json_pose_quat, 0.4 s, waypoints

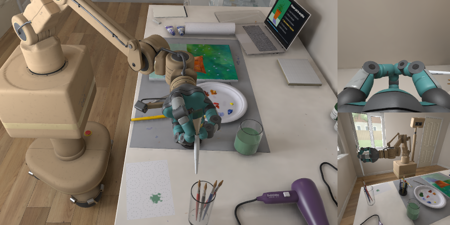R 607 -650 384, 11 -99 1, 55 5 -83, 4, tips 0 -8 108, 9 5 110, -16 9 113. Camera 560 -1014 788, 0 72 -69, 100 2 1
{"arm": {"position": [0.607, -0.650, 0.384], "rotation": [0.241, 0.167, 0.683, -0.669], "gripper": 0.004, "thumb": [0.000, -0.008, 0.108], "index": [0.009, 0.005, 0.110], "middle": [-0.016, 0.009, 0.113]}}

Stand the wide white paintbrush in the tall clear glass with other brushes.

{"arm": {"position": [0.615, -0.640, 0.254], "rotation": [0.249, 0.160, 0.700, -0.650], "gripper": 0.000, "thumb": [0.000, -0.005, 0.106], "index": [0.004, 0.003, 0.105], "middle": [-0.009, 0.005, 0.106]}}
